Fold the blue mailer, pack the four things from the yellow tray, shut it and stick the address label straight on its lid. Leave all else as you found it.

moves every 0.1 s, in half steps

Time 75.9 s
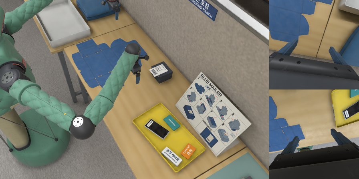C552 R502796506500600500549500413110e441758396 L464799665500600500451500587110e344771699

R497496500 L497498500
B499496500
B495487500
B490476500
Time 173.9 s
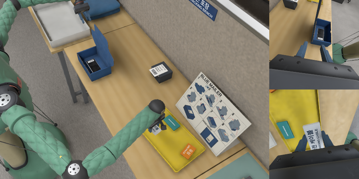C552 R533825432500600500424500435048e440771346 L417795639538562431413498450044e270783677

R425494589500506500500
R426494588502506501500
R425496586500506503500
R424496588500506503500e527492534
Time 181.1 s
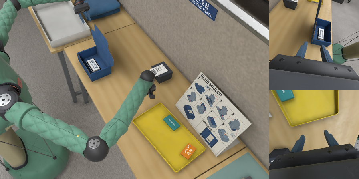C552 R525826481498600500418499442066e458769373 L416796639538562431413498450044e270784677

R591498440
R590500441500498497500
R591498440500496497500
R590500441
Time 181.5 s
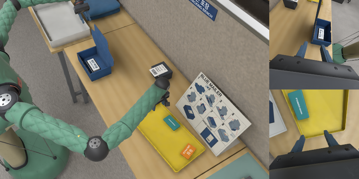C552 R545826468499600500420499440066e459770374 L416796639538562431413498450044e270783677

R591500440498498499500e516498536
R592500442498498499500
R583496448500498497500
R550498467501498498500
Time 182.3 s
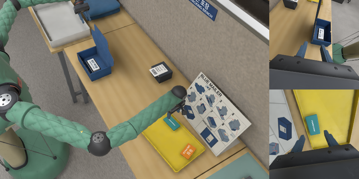C552 R564826456499600500421499439066e462770381 L416795639538562431413498450044e270783677

R491522520498500499460
R482544539500500500460
R478554548500500500460
R477554550500500500465
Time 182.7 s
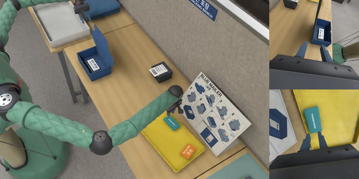C552 R561836465499600499421499439026e463773383 L416796639538562431413498450044e270783677

R476554549
R479552547
R486546527
R493538510
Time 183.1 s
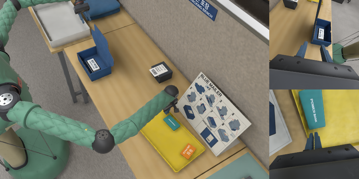C552 R558846472499600499421499439005e465777387 L416796639538562431413498450044e270783677

R497528500
R500516497
R501506488
R502500480e501502506
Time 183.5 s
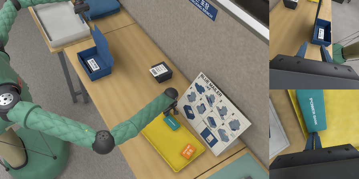C552 R558851471499600499421499439005e465779387 L416796639538562431413498450044e270783677

R506496467e502498504
R510496458
R510498451
R509496455
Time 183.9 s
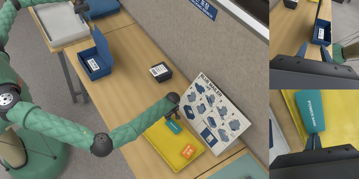C552 R560851463499600499421499439005e463778383 L416796639538562431413498450044e270783677

R504476476
R502456494500500500540
R513436482501500498540
R528428454500500500540
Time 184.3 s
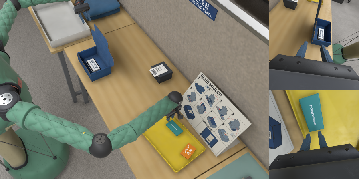C552 R563842458499600500421499439037e462776381 L416796639538562431413498450044e270783677

R533430433500500500540
R528446432500500500525
R517470455
hold
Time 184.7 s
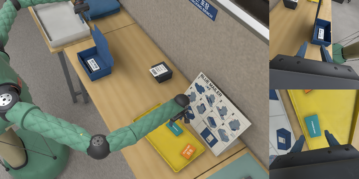C552 R568833447499600500421499439070e461773378 L416795639538562431413498450044e270783677

hold
hold
hold
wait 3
R500498497
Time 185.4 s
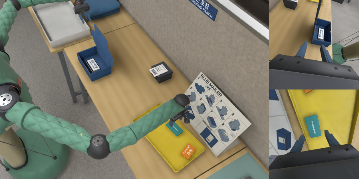C552 R568833447499600500421499439070e461773378 L416796639538562431413498450044e270783677

hold
R498498499
hold
hold
R497522500
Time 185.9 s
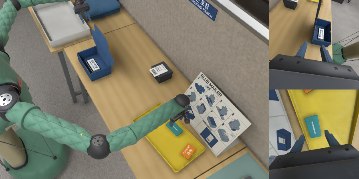C552 R568833447499600500421499439070e461773378 L416796639538562431413498450044e270783677

R497550500500498500500
R497564500500496500500e511524520
R497558500e509520521
R496548499
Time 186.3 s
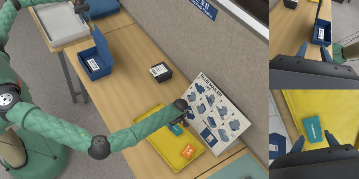C552 R568846447499600500422499438070e461777379 L417796639538562431413498450044e270783677

R497534500
R497522500
R497506500
hold
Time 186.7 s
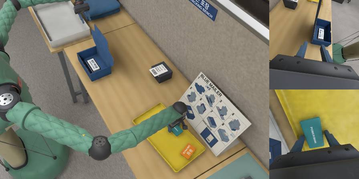C552 R568851447499600500422499438070e461779379 L416796639538562431413498450044e270783677

hold
R498496499500500500475
hold
hold
hold
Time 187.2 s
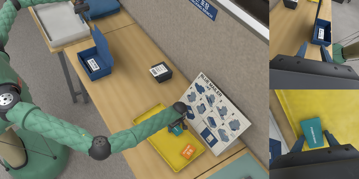C552 R568851447499600500422499438070e461779379 L416796639538562431413498450044e270783677

hold
R497496500
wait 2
R497494500
R498480499
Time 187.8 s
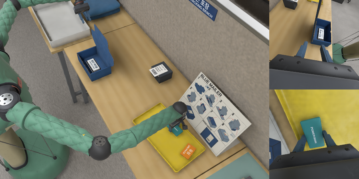C552 R568851447499600500422499438057e462779379 L416796639538562431413498450044e270783677

R498458499
R498428499
R497406500
R497394500
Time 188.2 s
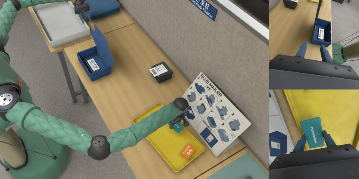C552 R568838447499600500422499438057e461774378 L416796639538562431413498450044e270783677

R497402500
R498438499
R498476499
hold
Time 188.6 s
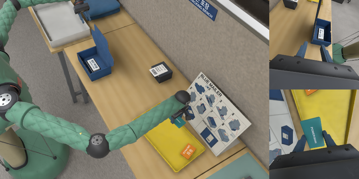C552 R568825447499600500422499438057e461770378 L416796639538562431413498450044e270783677

hold
R460494526e498498499
R421494550498502499500e492494484
R406492561498504499500
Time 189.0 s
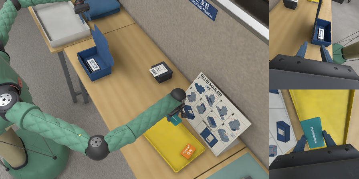C552 R560825452500600499422499438057e459769375 L417796639538562431413498450044e270783677

R406494561502504501500
R407496562502504501500
R406498561502504501500
R406496561500504503500
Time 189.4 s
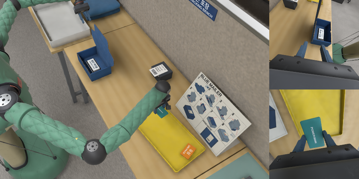C552 R541825465500600499420500440057e456770370 L416796639538562431413498450044e270783677

R406494561500504503500e504498508
R409496560500504500500e506496512
R407496559500504500500e508496516
R406496561502504501500
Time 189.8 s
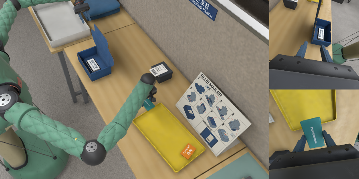C552 R521825478500600499418500443057e456769369 L416796639538562431413498450044e270783677

R409494560502504501500
R407498559499504502500
R406498561499504502500
R406496561502504501500e517494534
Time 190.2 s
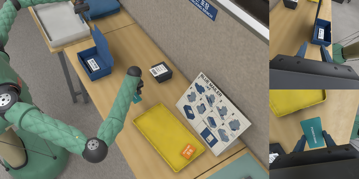C552 R501825491500600499416499445057e458769373 L416796639538562431413498450044e270783677

R409494560502504501500
R408494558500504500500
R408498558500504500500
R408496558e524498553
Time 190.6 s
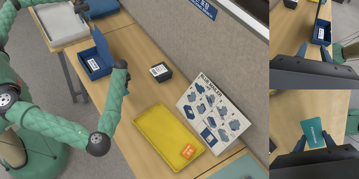C552 R482824505500600499415500448057e461767380 L416796639538562431413498450044e270783677

R410496559500502503500e525494559
R411496564e527492570
R417496569e528498576
R426496578e529496591
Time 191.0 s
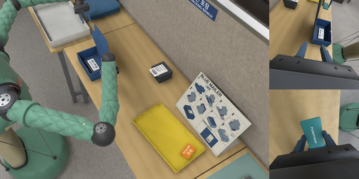C552 R463824519499600499414499449057e466765393 L416796639538562431413498450044e270783677

R434498583e528496596
R442498586
R444496590
R446496594
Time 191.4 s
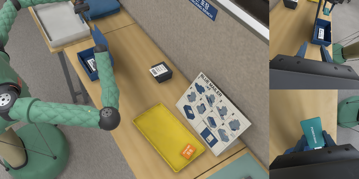C552 R452824535499600499414499449057e471764413 L416796639538562431413498450044e270783677

R446498594e513498617
R446498594e508496618
R448496591e503502614
R446498591e498504614
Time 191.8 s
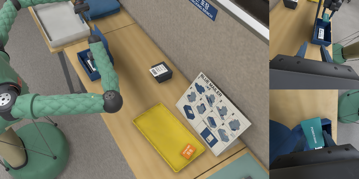C552 R439825559499600499414498449057e473763437 L416796639538562431413498450044e270783677

R450502589
R453520582
R460544567
R477574540
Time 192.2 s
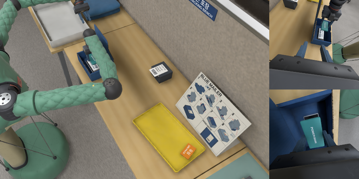C552 R429830577499600499414498449057e472765458 L416796639538562431413498450044e270783677

R491590513
R498572499
R501540496
R500518497
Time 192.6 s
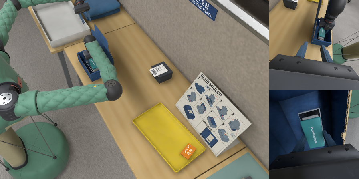C552 R428844579499600499414499449057e471774461 L416796639538562431413498450044e270783677

R498510499e499510509
R498506499e499506509
Re499508509
hold
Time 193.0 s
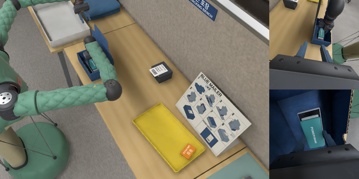C552 R428846579499600500414499449057e471774461 L416795639538562431413498450044e270782677

hold
R500500497500500500511
R500496497
R500494497
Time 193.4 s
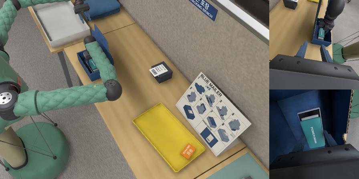C552 R428846579499600500414499449061e471774461 L416796639538562431413498450044e270783677

R498490496
R498484496
R501474496
R505440493
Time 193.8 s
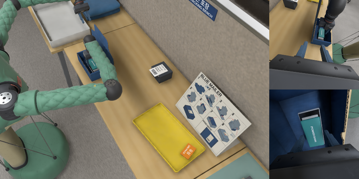C552 R428843579499600500414499449068e472772461 L416796639538562431413498450044e270782677

R509410487
R521412463
R532432437
R543462415e508484415
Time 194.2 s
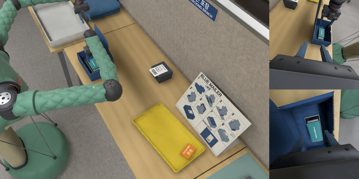C552 R431828574499600500414499449068e472764451 L416796639538561431413498450044e270782677

R549484405
R551496404
R552496402
R548496404
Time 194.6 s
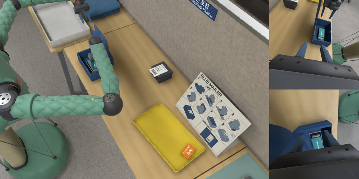C552 R443825551499600500414499449068e473764428 L416796639538562431413498450044e270782677

R549496402498500499503e491504405
R551496404e487502408
R555496401500502500500e482508404
R558496407500508500500e480512407
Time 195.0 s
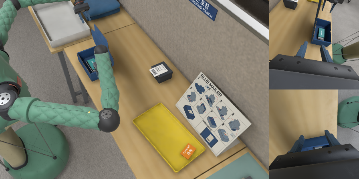C552 R453824533499600500414499449071e470764405 L416796639538562431413498450044e270782677

R563496410500514500500e477510418
R573498417498518499500e477508428
R577500422498522499500e479510436
R580500424500522500500e479512443
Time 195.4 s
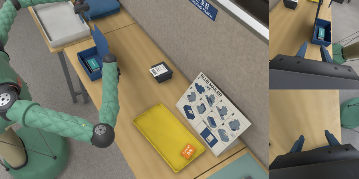C552 R470825513499600499408499461071e464766387 L416796639538562431413498450044e270783677

R582498425500522500500e478504448
R581500427500522500500
R581498427500522500500
R580500424500522500500
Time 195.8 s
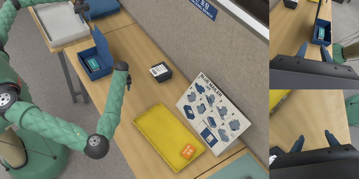C552 R485825500499600500403499474071e459767374 L416796639538562431413498450044e270783677

R583500424498524499500
R581500427500522497500e485504472
R581500427501522498500e488500479
R581498427500522500500
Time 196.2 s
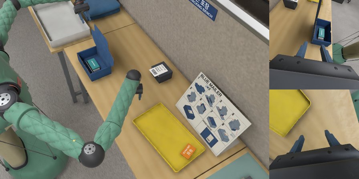C552 R505825482499600500400499493071e454768366 L416796639538562431413498450044e270782677

R580498424498522499500
R579500426498522499500
R582500425500524500500
R581498427501522498500e500500500
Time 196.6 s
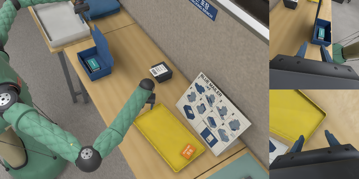C552 R523826466498600500401498510071e451769361 L416796639538562431413498450044e270783677

R578498430500522497500
R579498429498522499500
R579498429498522499500
R579498429500522497500
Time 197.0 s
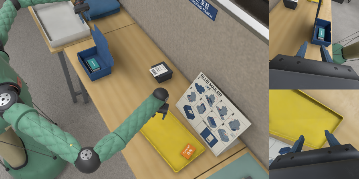C552 R541826450499600500404499526071e451770361 L416796639538562431413498450044e270783677

R577498429500522497500
R581498427500522500500e518498530
R579498429500522500500e522494538
R581498427498522499500 Le514506500
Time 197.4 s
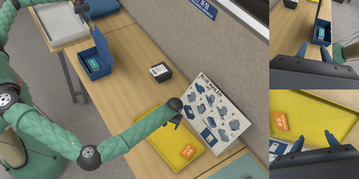C552 R558827435498600501409498542071e453769364 L416795639538562431413499450044e270783677

R579498429500522497500e528504547
R580494431500522497500e534510556 Le509494501
R578502428498522499500
R580496431498522499500
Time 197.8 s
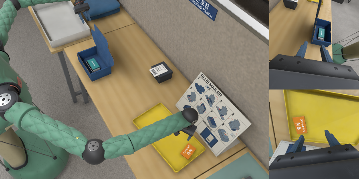C552 R576826419498600501417498556071e458769372 L416795639538562431413498450044e270782677

R574500432498522499500
R545496461
R514494488498504496500
R497494500
